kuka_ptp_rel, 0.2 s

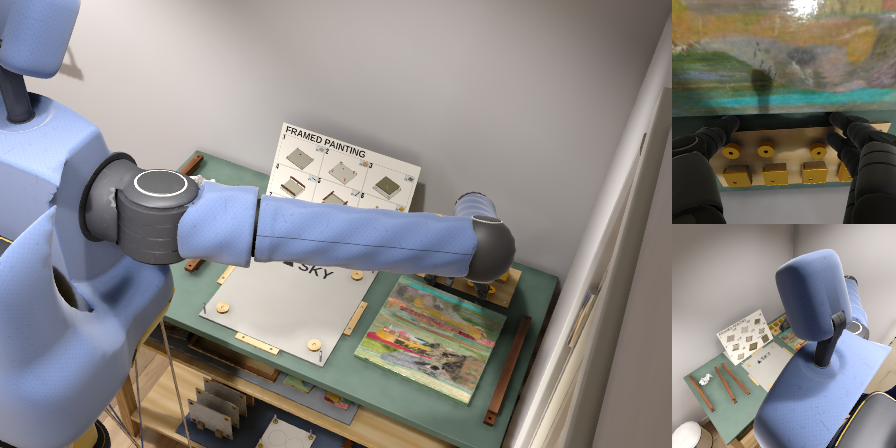R joints 77 65 -111 83 -46 -6 25, 750 -650 27, 20 -1 -98, 13 99 2, 119, tips 0 -72 177, 15 70 178, -15 70 178. Torso joints 933. Base. Camera -647 -852 1571, 66 27 -70, 42 -91 5

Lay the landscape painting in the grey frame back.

PTP_REL {A1 -0.40, A2 1.14, A3 0.11, A4 1.63, A5 0.30, A6 -0.80, A7 0.08}
GRIP(119.6)
